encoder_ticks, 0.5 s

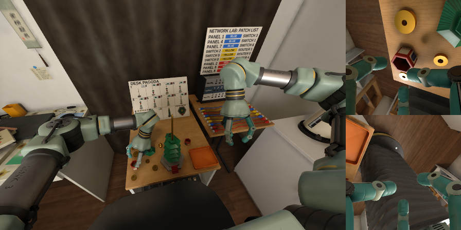R joints 111 60 -103 115 -105 135 7, 314 -314 259, -49 1 -87, -87 1 49, 40, tips 0 -20 133, 28 16 147, -28 16 147. L joints 82 10 -101 86 -137 129 -30, 441 85 56, -21 40 -89, 42 -78 -46, 41, tips 0 14 133, 31 -18 147, -31 -17 147. Torso joints 330. Base. Camera 108 -23 613, 73 -18 -66, -24 -97 0
3312,2736,870,3358,853,3587,2127,40,0,-20,133,28,16,147,-28,16,147,2978,2157,895,3024,491,3517,1701,41,0,14,133,31,-18,147,-31,-17,147,330,0,0,2048

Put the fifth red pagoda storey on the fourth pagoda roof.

3312,2735,871,3357,854,3587,2128,40,0,-20,134,28,16,147,-27,16,147,2950,2163,890,3014,482,3490,1707,40,0,14,133,31,-17,146,-31,-18,147,330,0,0,2048
